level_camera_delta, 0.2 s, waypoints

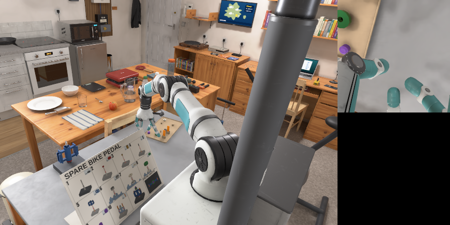R -92 765 1184, 0 100 0, -86 0 -51, 31, tips 0 -24 146, 111 -36 131, 14 19 146, -14 19 147, -109 -35 133. Base. Camera 1721, 3 47 88, 100 -7 0

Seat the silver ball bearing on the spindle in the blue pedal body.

R501501501500500500501i501499499m500500501r500500500l496499496 B497452500
